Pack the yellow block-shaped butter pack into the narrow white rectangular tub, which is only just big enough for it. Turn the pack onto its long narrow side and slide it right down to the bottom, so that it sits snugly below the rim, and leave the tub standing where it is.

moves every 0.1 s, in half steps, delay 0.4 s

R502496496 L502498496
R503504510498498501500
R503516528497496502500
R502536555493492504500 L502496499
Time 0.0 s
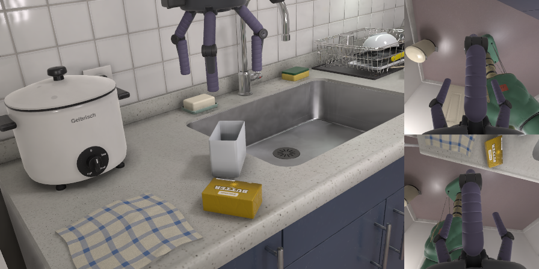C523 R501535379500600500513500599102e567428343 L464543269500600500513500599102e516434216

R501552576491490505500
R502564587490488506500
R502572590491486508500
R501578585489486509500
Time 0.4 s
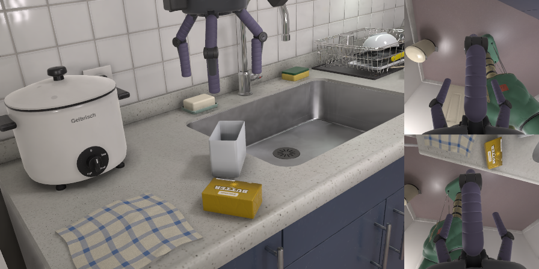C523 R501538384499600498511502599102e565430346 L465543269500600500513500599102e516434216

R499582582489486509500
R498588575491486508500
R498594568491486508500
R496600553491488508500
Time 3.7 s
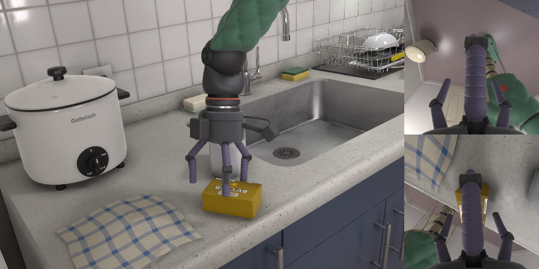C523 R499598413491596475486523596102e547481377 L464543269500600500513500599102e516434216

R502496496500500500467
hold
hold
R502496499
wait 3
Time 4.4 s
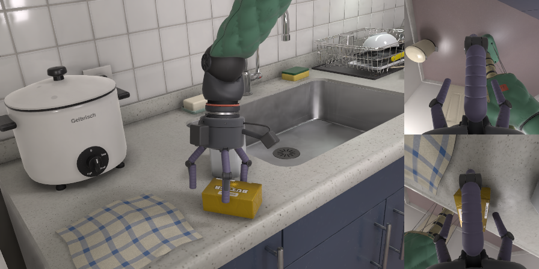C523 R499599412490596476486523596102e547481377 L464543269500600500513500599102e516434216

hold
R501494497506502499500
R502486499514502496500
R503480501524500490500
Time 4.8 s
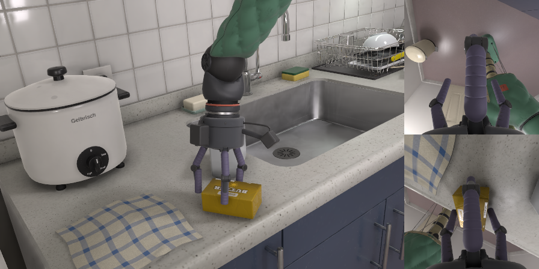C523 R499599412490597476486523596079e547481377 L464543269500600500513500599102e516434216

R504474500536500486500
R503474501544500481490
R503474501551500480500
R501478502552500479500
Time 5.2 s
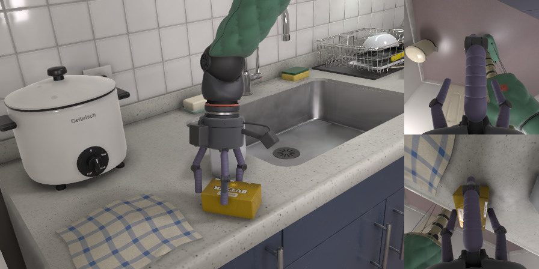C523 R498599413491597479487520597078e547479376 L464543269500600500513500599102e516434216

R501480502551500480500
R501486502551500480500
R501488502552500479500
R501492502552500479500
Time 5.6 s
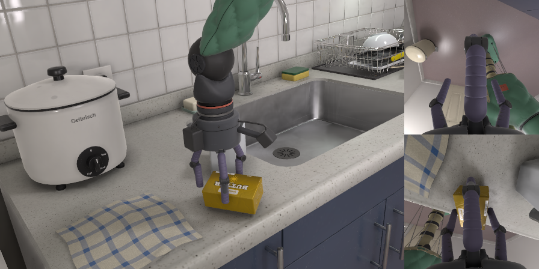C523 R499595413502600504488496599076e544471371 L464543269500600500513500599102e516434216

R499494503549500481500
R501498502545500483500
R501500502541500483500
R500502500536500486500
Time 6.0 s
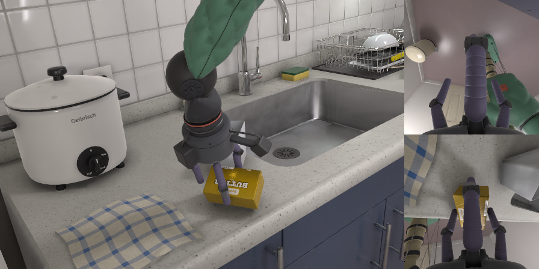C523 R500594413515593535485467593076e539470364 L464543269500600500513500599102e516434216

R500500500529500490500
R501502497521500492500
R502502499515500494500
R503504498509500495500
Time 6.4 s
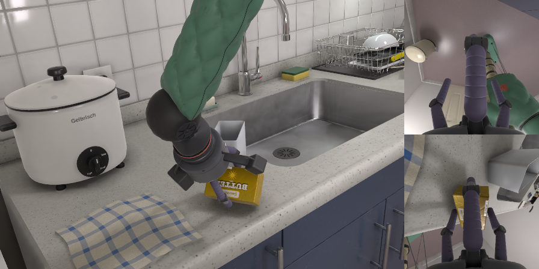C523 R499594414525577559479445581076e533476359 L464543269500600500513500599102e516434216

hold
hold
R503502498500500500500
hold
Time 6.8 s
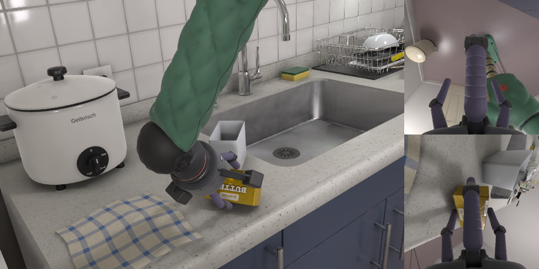C523 R499595414529566570476435572076e529483357 L464543269500600500513500599102e516434216

hold
R502504496500500500512
R503502494
R501502490
R499500487
R497494483498500501500
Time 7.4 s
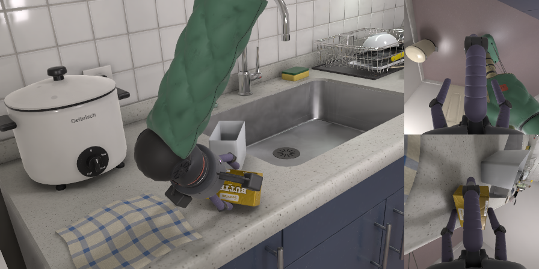C523 R499595414530564571475433570076e528484357 L464543269500600500513500599102e516434216

R496488481497500502500
R496480481487502505500
R499472482475506512500
R504466484461518521500
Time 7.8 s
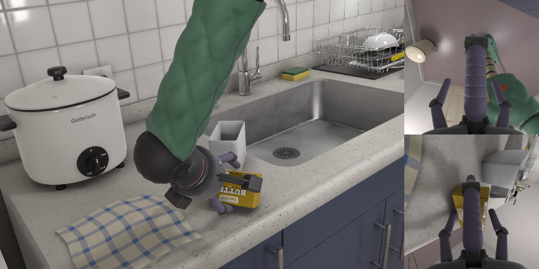C523 R499596413530563571475433570088e528484357 L464543269500600500513500599102e516434216

R511464487451530527500
R517464493445538532500
R521468500444542535500
R525474506446542539500
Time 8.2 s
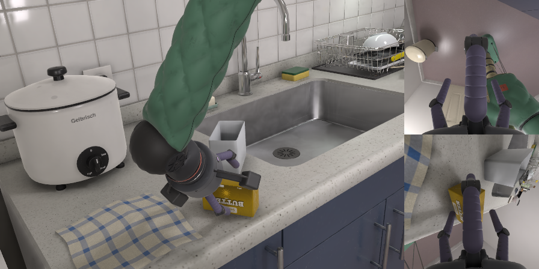C523 R498593410529569566478438575088e529479356 L464543269500600500513500599102e516434216

R526482513452538540500
R522488515462534538500
R518494515470528532500
R512498512479522524500
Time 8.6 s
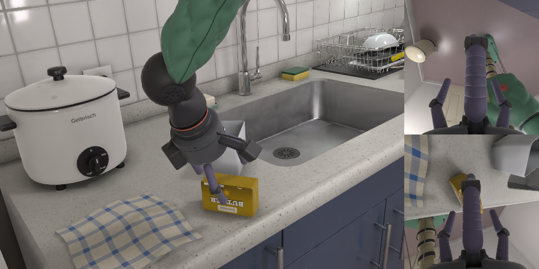C523 R500588409525591535505463593088e538467361 L464543269500600500513500599102e516434216

R508502509487516517500
hold
R503498501498504504500
hold
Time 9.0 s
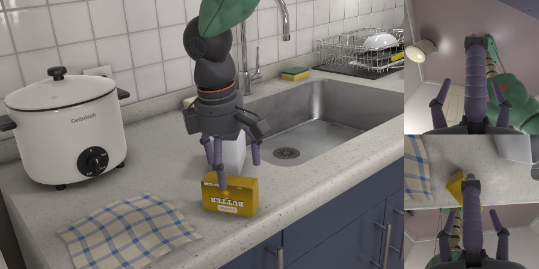C523 R504586411507600506531492595088e548463367 L465543269500600500513500599102e516434216

hold
hold
hold
R502496496
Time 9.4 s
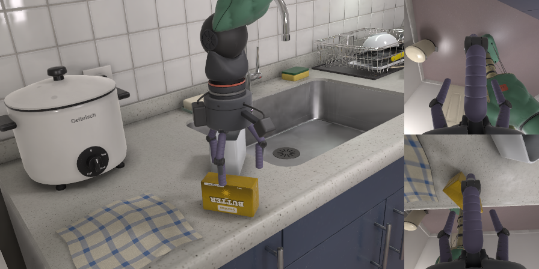C523 R505587413500600500538500592088e550464369 L464543269500600500513500599102e516434216

R504498495
hold
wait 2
R496504493500498500485
R491512489500496500500
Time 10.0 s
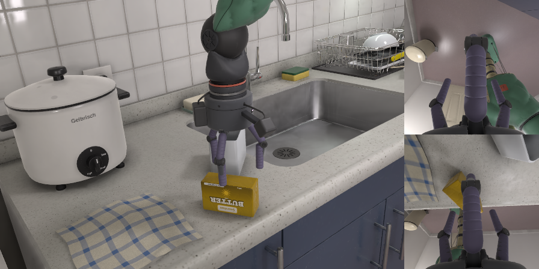C523 R505587413500600500539500592088e550464369 L464543269500600500513500599102e516434216

R491518489
R496516493
R501510497
hold
hold
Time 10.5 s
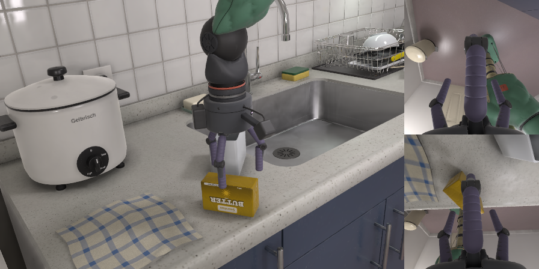C523 R504588412500600500537500593088e550465369 L464543269500600500513500599102e516434216

hold
hold
hold
hold
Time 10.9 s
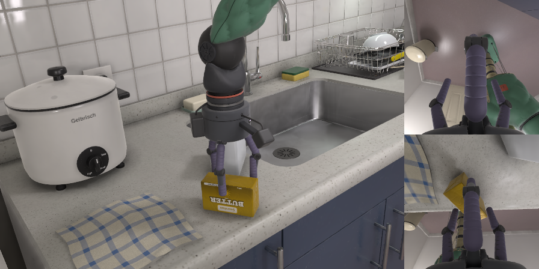C523 R504591411500600500537500593073e549467370 L464543269500600500513500599102e516434216

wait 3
R501494497500500500477
hold
hold
R502496499
hold
hold
R502486499500502500500
R502466499500508500491
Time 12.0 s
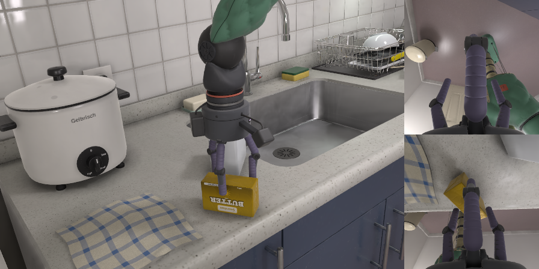C523 R504591411500600500537500593058e549467370 L464543269500600500513500599102e516434216

R502440499500522500500
R503420501500540500500
R502412508500556500500
R502410520500564500500
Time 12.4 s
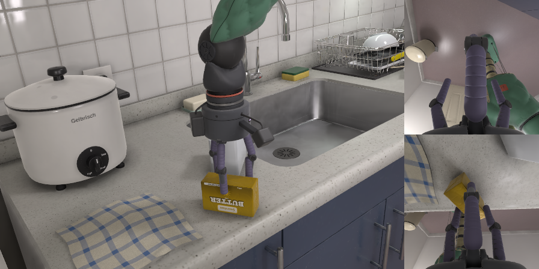C523 R504590411500600500538500593057e549466369 L464543269500600500513500599102e516434216

R502418536500566500500
R504430554500566500500
R507446568500566500500
R506464578500566500500
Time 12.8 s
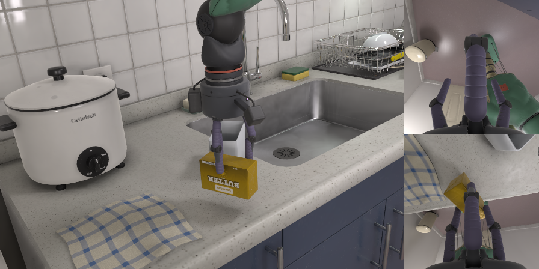C523 R504579412500600500557500582057e552459367 L464543269500600500513500599102e516434216

R507476584500566500500
R506486585500566500500
R507492584503564501500
R508494581503562501500
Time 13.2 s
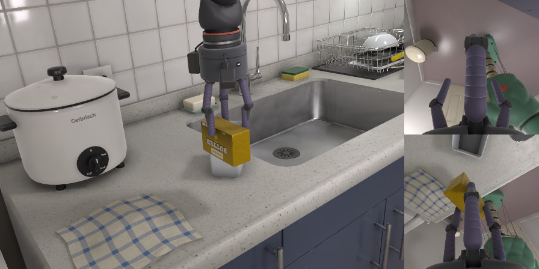C523 R504566421500600500586500552057e553457367 L464543269500600500513500599102e516434216

R508496572503554501500
R506500561502546499500
R504504546502534499500
R504506535500520500500
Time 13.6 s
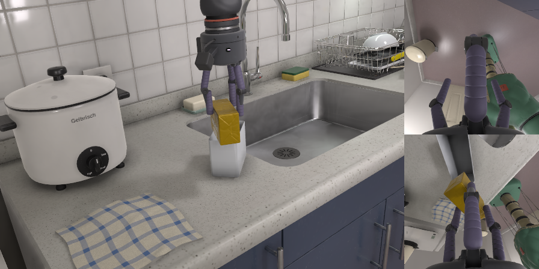C523 R505564437500600499599500512057e552466373 L464543269500600500513500599102e516434216

R504504523501508502500
hold
hold
hold
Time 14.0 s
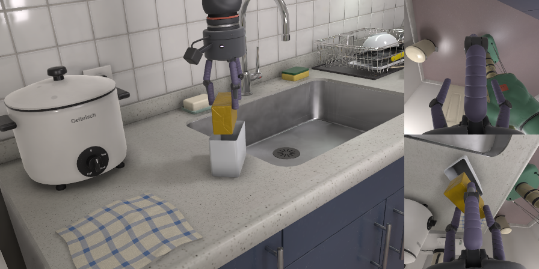C523 R506565449501600499598499481057e549477378 L464543269500600500513500599102e516434216

hold
hold
hold
R504504495
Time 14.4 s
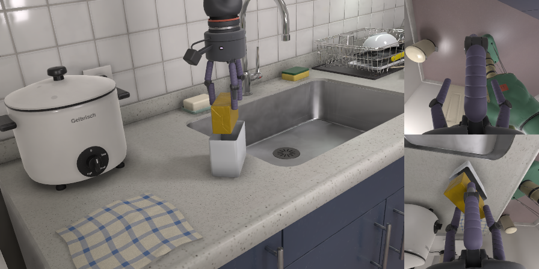C523 R506566453500600500597500477057e549482379 L464543269500600500513500599102e516434216

R505514493500498500500
R505530493
R501538495
R502542496
R501538497
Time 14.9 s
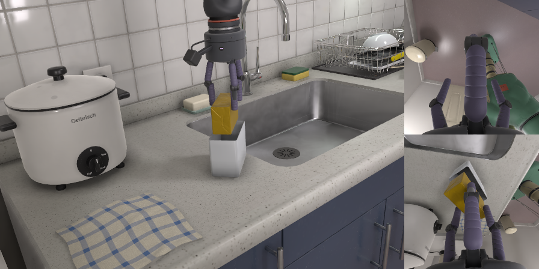C523 R506567453500600500597500478057e549482379 L464543269500600500513500599102e516434216

R503530498
R502524496
R502514496503500501500
R502508496
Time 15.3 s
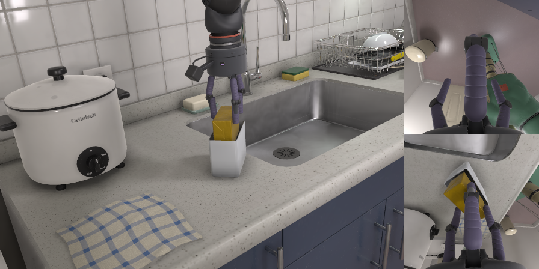C523 R506576452500600499598500478057e548487380 L464543269500600500513500599102e516434216

R502502496
hold
hold
hold
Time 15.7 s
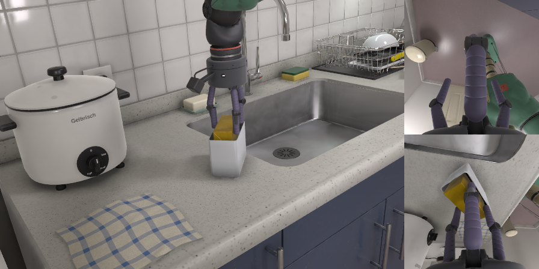C523 R506580452500600500598500478057e548489380 L464543269500600500513500599102e516434216

R502496496500500500525
hold
hold
hold
hold
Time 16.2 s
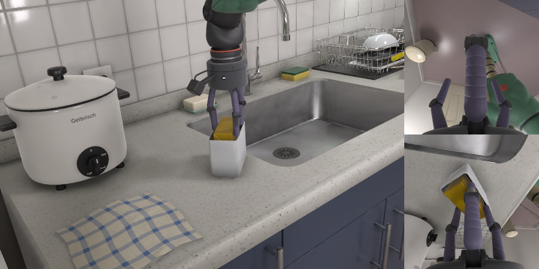C523 R506581452500600500598500478057e548490380 L464543269500600500513500599102e516434216

R502496496
R502494496
R502478496
R502456496
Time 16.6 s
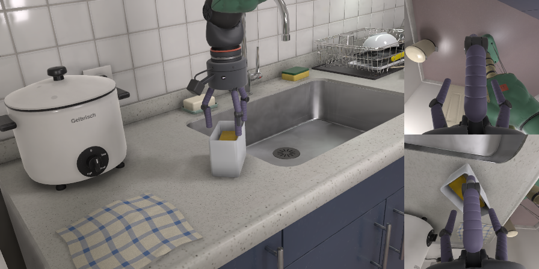C523 R506581452500600500598500478082e548490380 L464543269500600500513500599102e516434216

R503430494
R507412489
R512404477
R517406467
R521418457
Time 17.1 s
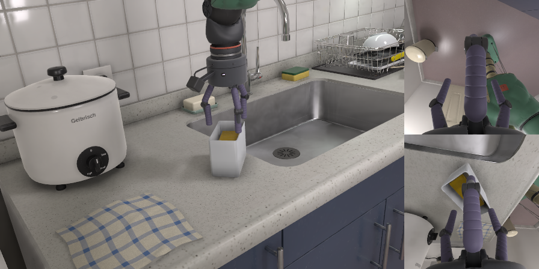C523 R506577452500600500598500478082e549485380 L464543269500600500513500599102e516434216

R524432458
R520452463
R516468472
R509482483
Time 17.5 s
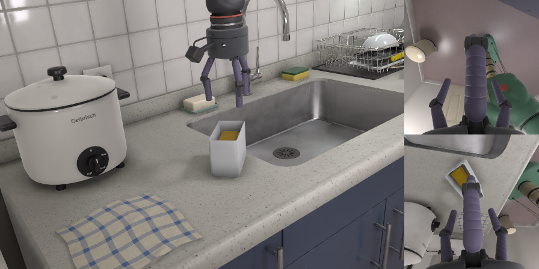C523 R508560448500600501598500478082e553470376 L464543269500600500513500599102e516434216

hold
R502494496
hold
hold
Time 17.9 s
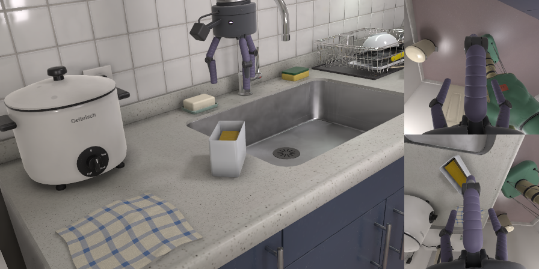C523 R511553442500600501598500478082e556461372 L464543269500600500513500599102e516434216

hold
hold
hold
hold
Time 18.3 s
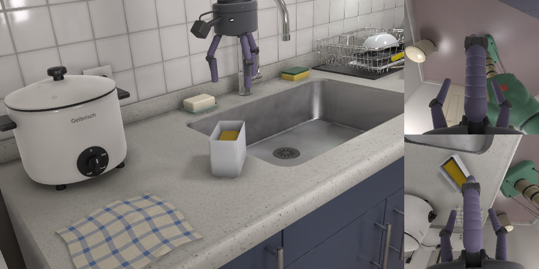C523 R511552442500600500598500478082e556461372 L464543269500600500513500599102e516434216

hold
hold
hold
hold
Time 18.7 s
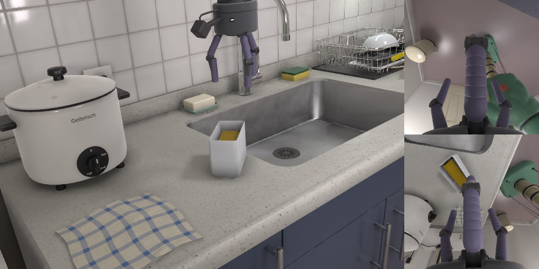C523 R512552442500600500598500478082e556461372 L464543269500600500513500599102e516434216

hold
hold
hold
hold
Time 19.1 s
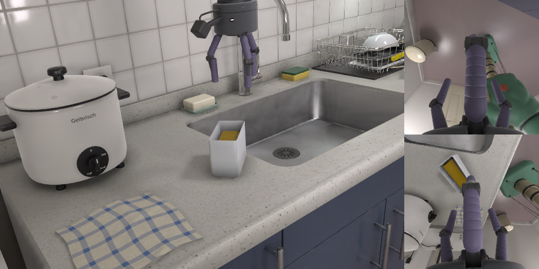C523 R512552442500600500598500478082e556461372 L464543269500600500513500599102e516434216

done
